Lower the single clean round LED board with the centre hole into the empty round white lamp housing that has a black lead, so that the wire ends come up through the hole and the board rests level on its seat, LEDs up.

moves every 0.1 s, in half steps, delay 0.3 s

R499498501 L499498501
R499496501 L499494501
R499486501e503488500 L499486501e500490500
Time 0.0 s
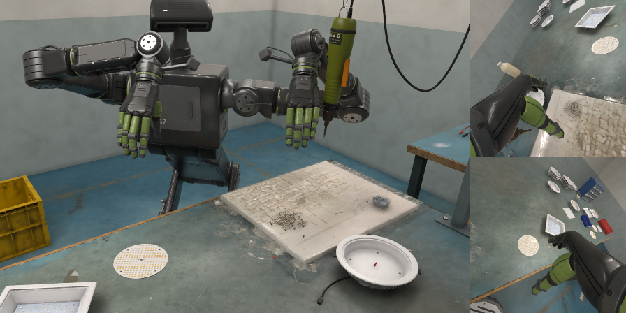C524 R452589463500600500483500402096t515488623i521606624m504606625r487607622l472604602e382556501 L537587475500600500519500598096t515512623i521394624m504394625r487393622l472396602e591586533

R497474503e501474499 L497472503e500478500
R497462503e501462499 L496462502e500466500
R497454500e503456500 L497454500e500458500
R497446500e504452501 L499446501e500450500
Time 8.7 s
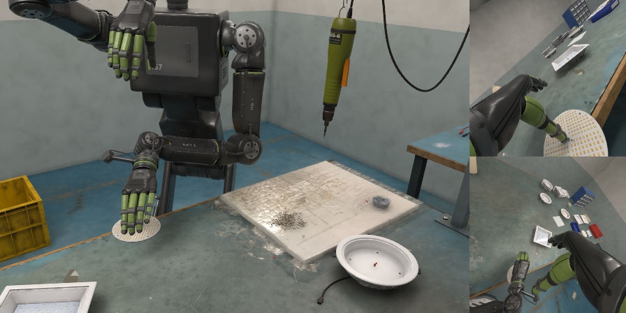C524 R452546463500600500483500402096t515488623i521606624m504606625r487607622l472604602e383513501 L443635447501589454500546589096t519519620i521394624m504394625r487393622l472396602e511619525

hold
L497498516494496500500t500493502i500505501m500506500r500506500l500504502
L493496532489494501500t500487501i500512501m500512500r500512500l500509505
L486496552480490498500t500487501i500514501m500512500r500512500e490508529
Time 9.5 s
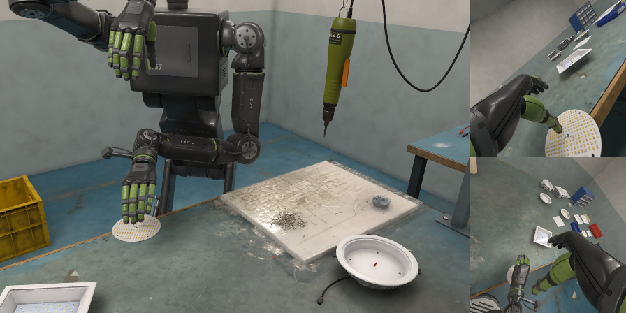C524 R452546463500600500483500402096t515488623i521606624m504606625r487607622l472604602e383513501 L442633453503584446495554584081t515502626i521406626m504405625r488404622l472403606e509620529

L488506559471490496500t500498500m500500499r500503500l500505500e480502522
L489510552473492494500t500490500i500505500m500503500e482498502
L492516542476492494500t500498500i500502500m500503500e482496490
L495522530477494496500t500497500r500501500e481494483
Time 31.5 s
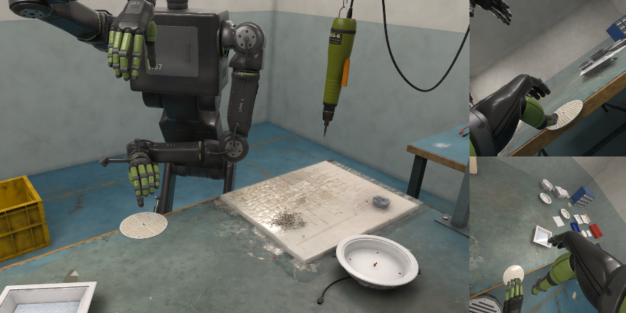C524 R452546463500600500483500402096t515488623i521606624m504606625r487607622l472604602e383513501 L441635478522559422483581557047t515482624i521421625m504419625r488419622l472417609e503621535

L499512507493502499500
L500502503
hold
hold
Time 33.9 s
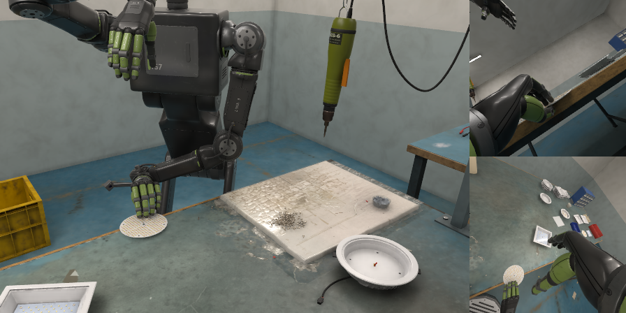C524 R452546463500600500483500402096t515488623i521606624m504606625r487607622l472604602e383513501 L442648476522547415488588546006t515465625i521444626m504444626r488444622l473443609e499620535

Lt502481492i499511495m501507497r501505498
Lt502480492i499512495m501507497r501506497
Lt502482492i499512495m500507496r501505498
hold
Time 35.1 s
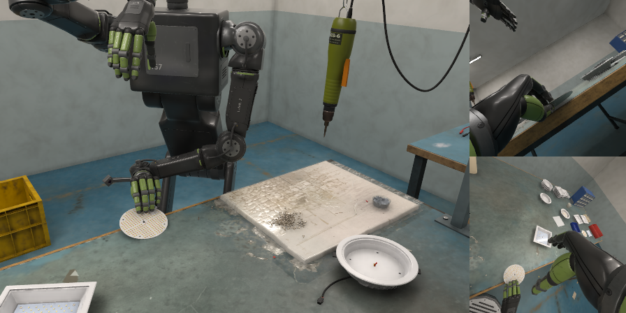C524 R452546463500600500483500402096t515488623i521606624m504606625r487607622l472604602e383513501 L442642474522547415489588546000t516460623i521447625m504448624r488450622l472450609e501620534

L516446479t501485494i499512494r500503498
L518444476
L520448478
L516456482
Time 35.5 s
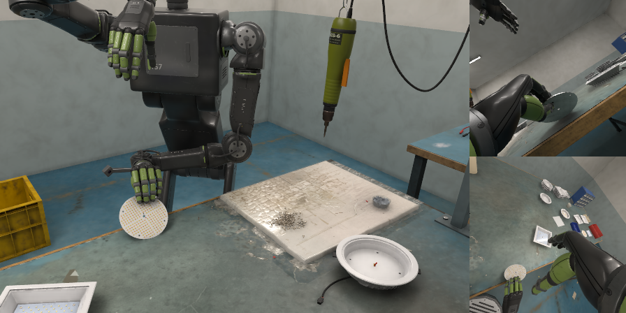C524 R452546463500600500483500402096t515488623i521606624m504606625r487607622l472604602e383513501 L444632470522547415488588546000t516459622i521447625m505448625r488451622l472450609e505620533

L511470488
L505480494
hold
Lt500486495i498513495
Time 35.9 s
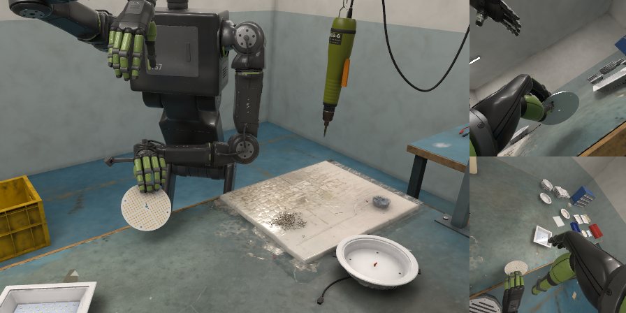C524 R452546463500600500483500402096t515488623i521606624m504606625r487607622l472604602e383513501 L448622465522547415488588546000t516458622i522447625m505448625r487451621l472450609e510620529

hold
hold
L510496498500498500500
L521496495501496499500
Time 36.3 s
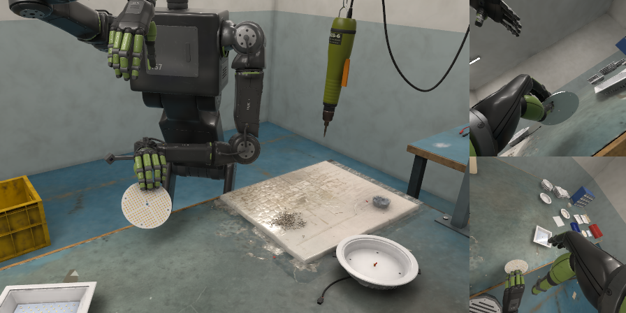C524 R452546463500600500483500402096t515488623i521606624m504606625r487607622l472604602e383513501 L448620465522547415489588546000t516458623i521446625m505448625r487451621l472450609e511620528

L539494489501494499500
L557492484501490499500
L578492478501486499500e546494490
L591490474503482497500t500487495i500514494e551496503
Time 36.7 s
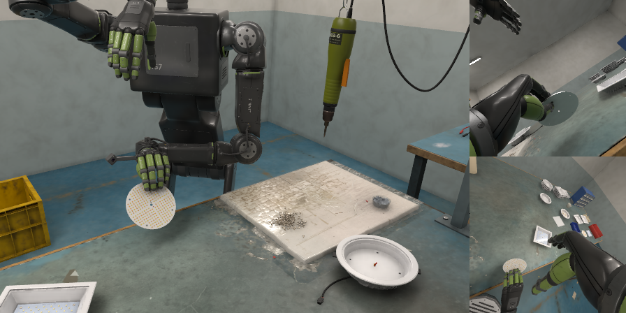C524 R452546463500600500483500402096t515488623i521606624m504606625r487607622l472604602e383513501 L451620464524547415488588546000t516458623i520446626m505448625r487451621l472450609e512620528

L596488470501482496500e549498517
L598490472501482496500e552496511
L598488472503482497500e554490500
L598488472503482497500e553486494
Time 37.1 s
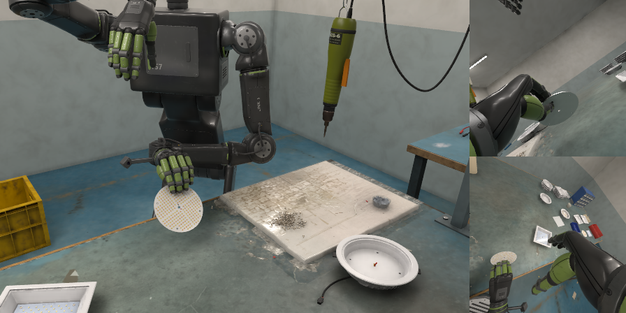C524 R452546463500600500483500402096t515488623i521606624m504606625r487607622l472604602e383513501 L469618458534549419485587546000t516458623i522446626m505448625r487451621l472450609e522619528

L598488472501482496500e551484494
L598488472501480496500e548482494
L598490472503480497500e546480493
L596488470503482497500
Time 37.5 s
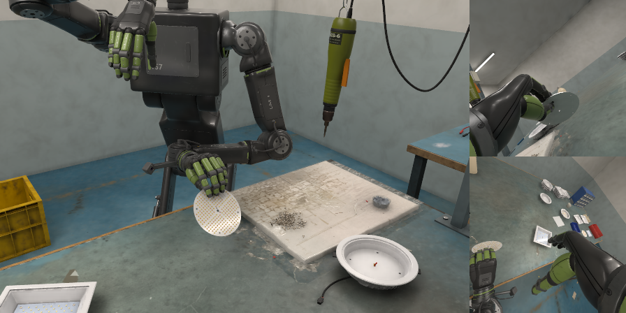C524 R452546463500600500483500402096t515488623i521606624m504606625r487607622l472604602e383513501 L492616451545549425481587545000t516459623i522447626m505448625r487451621l472450609e534617529

L596488470503482497500
L596488470503482497500
L598488472501482496500e541474491
L596490470501482496500e539472489
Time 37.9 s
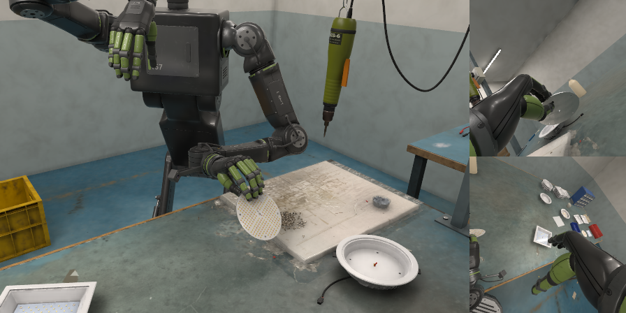C524 R452546463500600500483500402096t515488623i521606624m504606625r487607622l472604602e383513501 L514614444556549434477587544000t516459623i522447626m505448625r487451621l472450609e545613527

L593492471503482497500t498487494i497515493r501504498e532476491
L591496474504482496500e528478493
L586500475503484497500
L581502476503486497500
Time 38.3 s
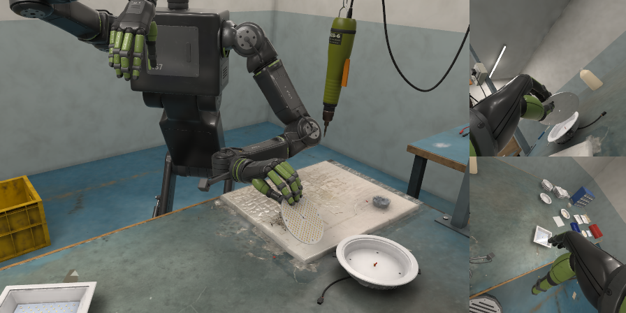C524 R452546463500600500483500402096t515488623i521606624m504606625r487607622l472604602e383513501 L536612437566548443473587542000t516459623i522447625m505448625r487451621l472450609e554607526

L577508477503486497500
L575510479501486496500
L568510480500486497500
L558508482501488499500t501487496r501502499
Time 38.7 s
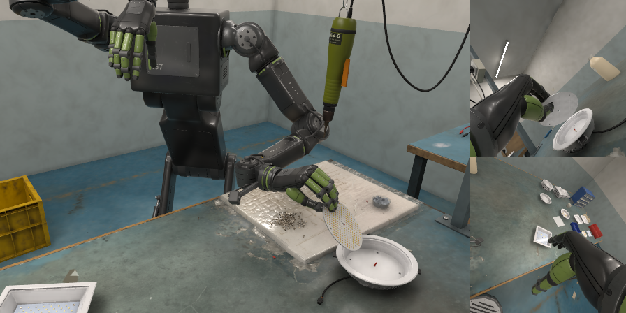C524 R452546463500600500483500402096t515488623i521606624m504606625r487607622l472604602e382513501 L555613431574548452470586541000t515459622i519447625m505449625r488452620l472450609e559603525

L540506488501492499500
L525502493501496499500e504492490
Lt500487495r500501499
L501496501
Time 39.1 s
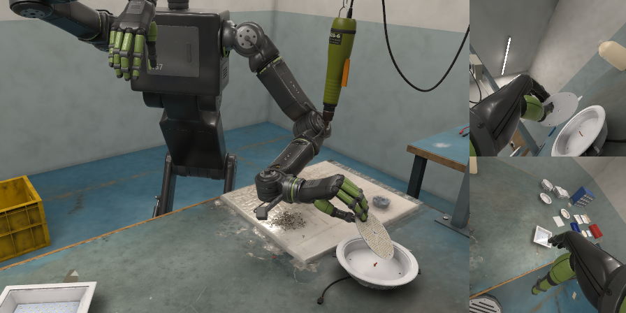C524 R452546463500600500483500402096t515488623i521606624m504606625r487607622l472604602e382513501 L570616427579547460468586539000t515459623i519447625m505449625r488452620l472450609e560601523

L499496504
hold
L499498501
L503508500497502500500t500490496i501513494m500501499r500501500
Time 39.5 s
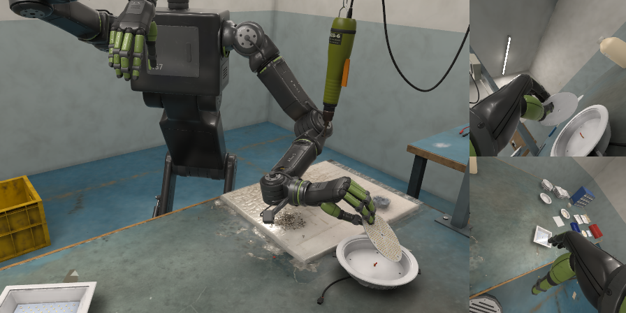C524 R452546463500600500483500402096t515488623i521606624m504606625r487607622l472604602e382513501 L572617426579547461468586539000t515459623i519447625m505449625r488451620l472450609e560600521

L506518500497506500500t500491496
L508530500496510502500t500492497i501512495
L510534498496512502500
L508530500496508502500i500510496r501503499
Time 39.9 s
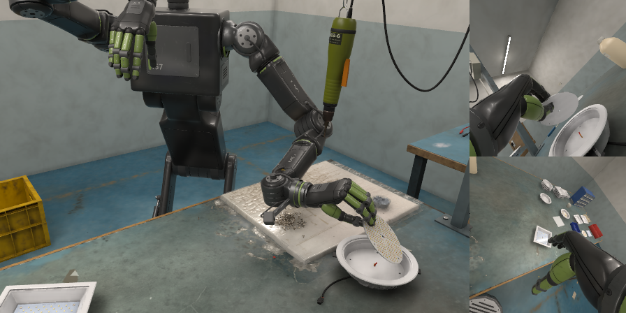C524 R452546463500600500483500402096t515488623i521606624m504606625r487607622l472604602e382513501 L573619425579547460468586538000t515459623i519447625m505448625r488451621l472450609e560600522

L506522500499504501500m499501500
L499516501500500506500t500492498
L495514503501494511500i500510496r500502499
L490512505501490517500m501500500
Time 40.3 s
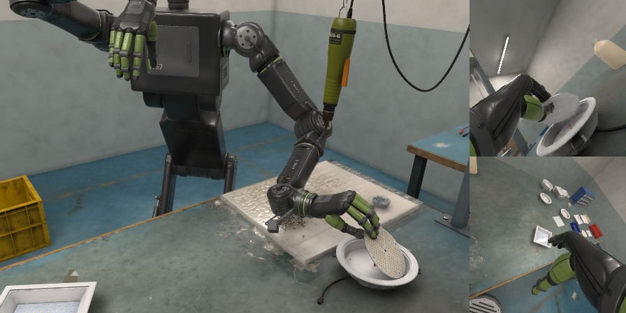C524 R452546463500600500483500402096t515488623i521606624m504606625r487607622l472604602e382513501 L575626424575547454469587538000t515460623i520448625m505448625r488451621l472450609e561601523

L489514506500488521500i500509496
L490514505500486524500
L490514505501486525500t500490496i500509496m500502499l500501500
L492512503501486523500
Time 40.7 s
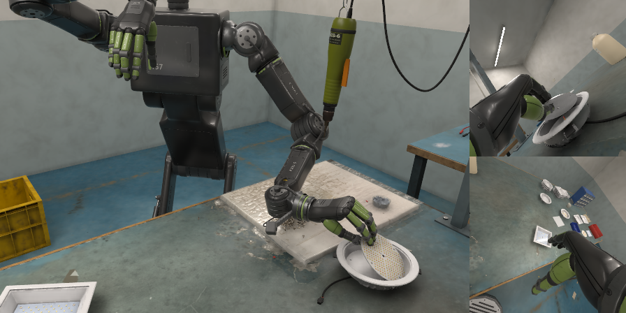C524 R452546463500600500483500402096t515488623i521606624m504606625r487607622l472604602e382513501 L574630425572555458459583537000t515461624i520448625m504448625r488451621l472450609e558603523

L493512505501488517500
L496506504501494511500
Lt500487496i499507498m500501500
hold
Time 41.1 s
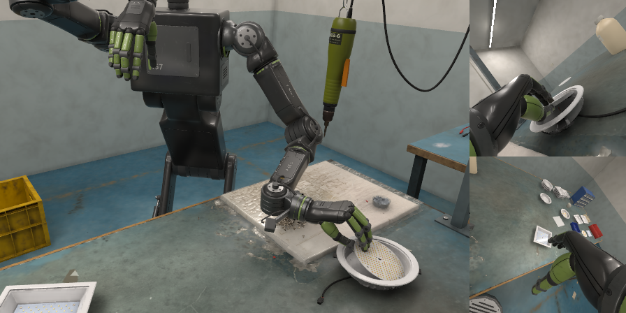C524 R452546463500600500483500402096t515488623i521606624m504606625r487607622l472604602e382513501 L572634426566567465441574532000t515462624i521449624m504448625r488451621l472451609e554605521

hold
L497494503505498507500t501491497i500506497r500502499
L496490504508498515500t500497499i500502499m500501500r500501500e510492495
L493490505508500518500t500501500i500499500m500499500r500499500l500499500
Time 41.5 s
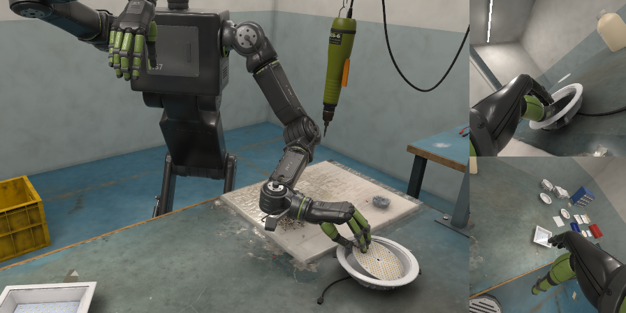C524 R452546463500600500483500402096t515488623i521606624m504606625r487607622l472604602e382513501 L572635426564569466438572532000t515463624i521449625m504448625r488450621l472451609e553606521

L490490505510500519500t500502500i500497500m500497500r500497500l500496500
L491494508510500519500t500504500i500495500m500494500r500495500l500495500
L492494506507500517500t500504499i500491500m500491500r500491499l500489500
L492496506506500511500t500504499i500492500m500493500r500491500
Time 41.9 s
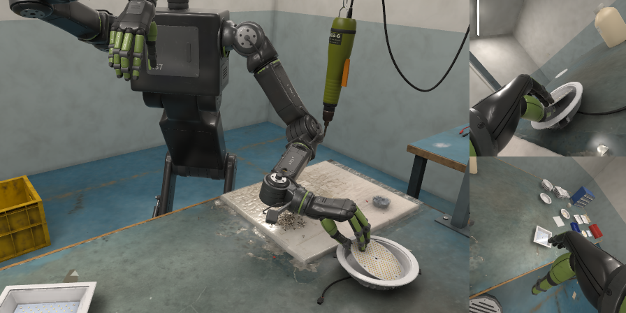C524 R452546463500600500483500402096t515488623i521606624m504606625r487607622l472604602e382513501 L570634427557577471431564535004t515466625i521447625m504447626r488450622l472450609e554604521

L490494505503500505500t500502500i500496501m500497500
L490494505i500499500l500496500
L491494508501500501500l500497500
L489490509r500499500
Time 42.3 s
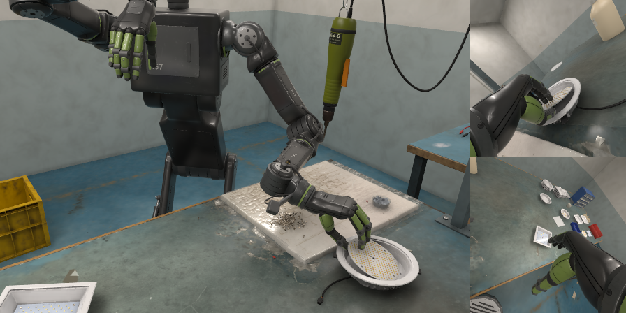C524 R452546463500600500483500402096t515488623i521606624m504606625r487607622l472604602e382513501 L568633428548584475425554539016t515470624i521439625m504438625r488440621l472440609e555604521

L486482509t500501500
L485474508
L485470508
L486470506499500501500t500498500
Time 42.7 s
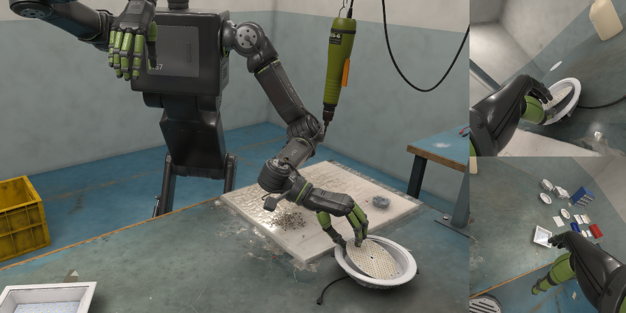C524 R452546463500600500483500402096t515488623i521606624m504606625r487607622l472604602e382513501 L566632429547585476425553539017t515470624i521439625m504439625r488438621l472436609e555604522

L489474506
L495484506t500498500
hold
L497496503
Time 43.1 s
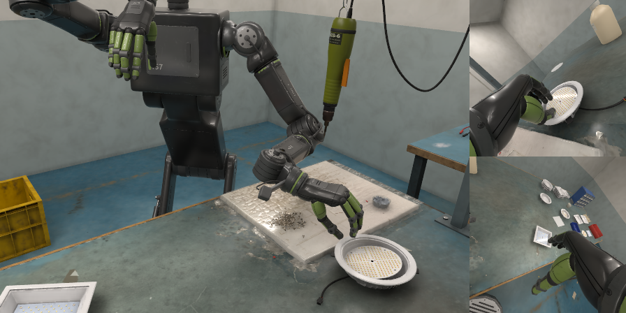C524 R452546463500600500483500402096t515488623i521606624m504606625r487607622l472604602e382513501 L563627430547585475425553539016t515469624i521439625m504439625r488438621l472436609e555604521

hold
L499496501t500507500i500493500m500493500r500493500l500493500
L507494498500498497500t500519500i500481500m500481500r500486500l500483500
L515492495498494493500t500529500i500471500m500476500r500472500l498474499
L518492492497492492500t500532500i500466500m500471501r500470502l499471495
L521492492497492492500t501524499m500472499r500474501l500479493
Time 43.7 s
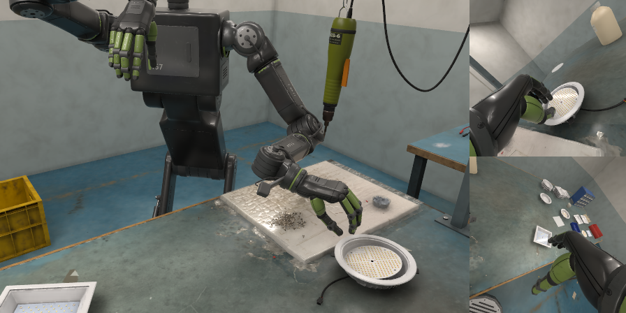C524 R452546463500600500483500402096t515488623i521606624m504606625r487607622l472604602e382513501 L563625430547585475425553539017t515469624i521437625m504437625r488436621l472434609e555604521

L522492490497494492500t500516498m500481499r500484499l501487494
L522494490497494492500i500496499r500491498
L521494492495494493500r500496499l500496498e501492484
L518496495497494495500
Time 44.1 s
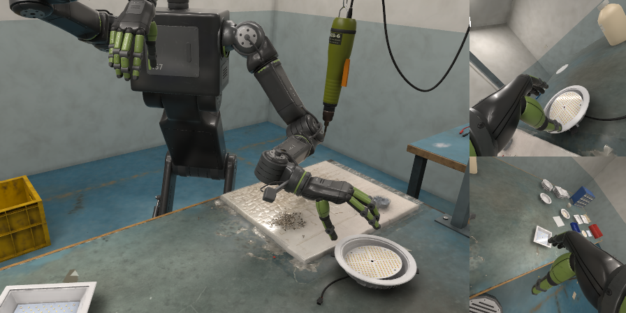C524 R452546463500600500483500402096t515488623i521606624m504606625r487607622l472604602e382513501 L567624428553582477426558534090t515505625i521398625m504402626r487402623l471401605e554604519

L517498496497494495500
L512498495497494495500
L512500495498496493500
L515500495500496494500
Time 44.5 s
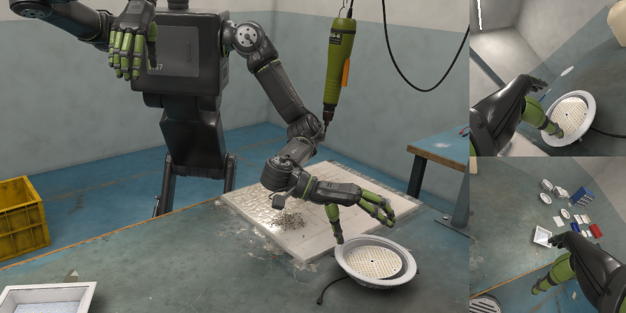C524 R452546463500600500483500402096t515488623i521606624m504606625r487607622l472604602e382513501 L573624426558578477427562529096t515512623i521395625m504394625r487393622l472396602e554602517

L512500495498496496500
L510500495498496496500
L506500500
hold
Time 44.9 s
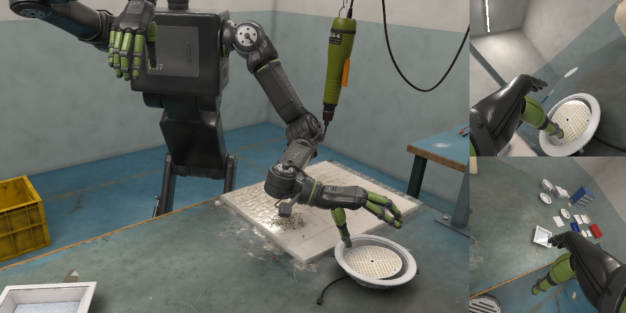C524 R452546463500600500483500402096t515488623i521606624m504606625r487607622l472604602e382513501 L576624425562576479429566526096t515512623i521395625m504394625r487393622l472396602e553602515

hold
hold
hold
hold
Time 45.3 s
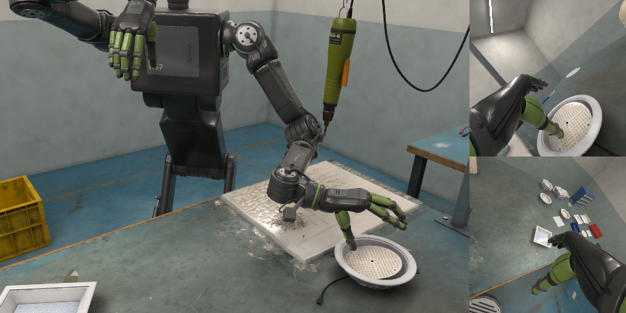C524 R452546463500600500483500402096t515488623i521606624m504606625r487607622l472604602e382513501 L578625424564574479430567524096t515512623i521395625m504394625r487393622l472396602e552602514

hold
L497496503
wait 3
L500504503499500499500
L502512504
L503516505499500501500
L503516505
L502514504
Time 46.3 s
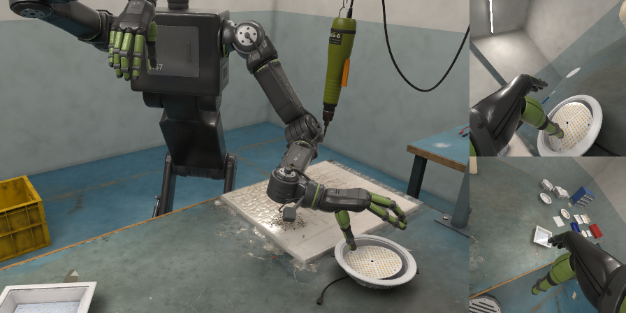C524 R452546463500600500483500402096t515488623i521606624m504606625r487607622l472604602e382513501 L578625424564574479430567524096t515512623i521395625m504394625r487393622l472396602e552602514

L500508503
L499506501
L499504501
L501504501
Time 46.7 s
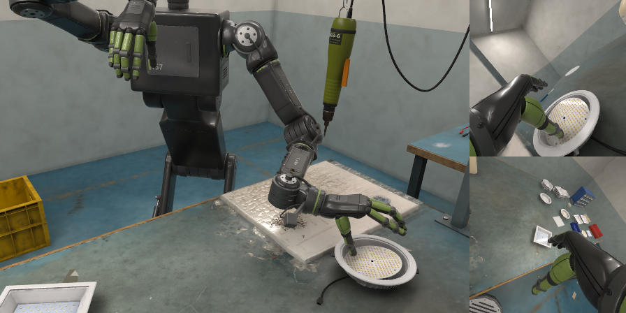C524 R452546463500600500483500402096t515488623i521606624m504606625r487607622l472604602e382513501 L579629424563574479429567523096t515512623i521395625m504394625r487393622l472396602e552603515

L503504500t501501500
L504504498
L504500498
L506500500
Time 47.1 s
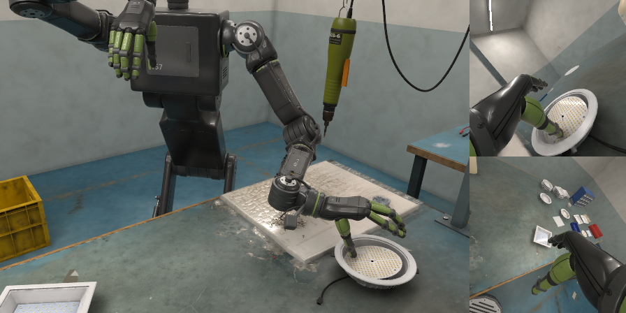C524 R452546464500600500483500402096t515488623i521606624m504606625r487607622l472604602e382513501 L579630424563575479429567523096t514511623i521395625m504394625r487393622l472396602e551603515

L506500500
L504494501t502501500
L501488501
L500478503t501500500
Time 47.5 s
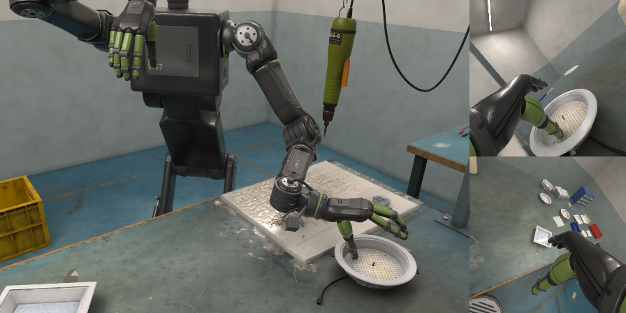C524 R452546463500600500483500402096t515488623i521606624m504606625r487607622l472604602e383513501 L580631424563575479429566523096t514512623i521395625m504394625r487393622l472396602e551603514

L497472503
L497476503t499500500
L497480503t499500500
hold
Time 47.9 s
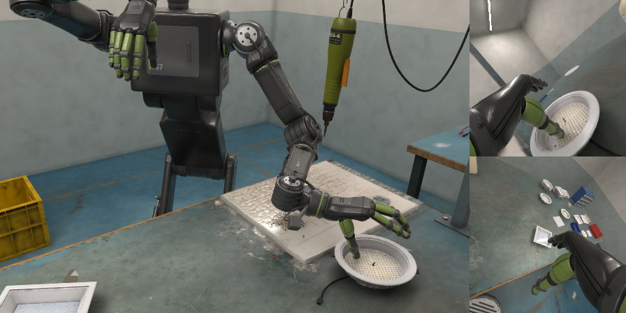C524 R452546463500600500483500402096t515488623i521606624m504606625r487607622l472604602e383513501 L581629423563575479429567523096t516513623i521395625m504394625r487393622l472396602e552602514

L500494503
hold
hold
L490488505
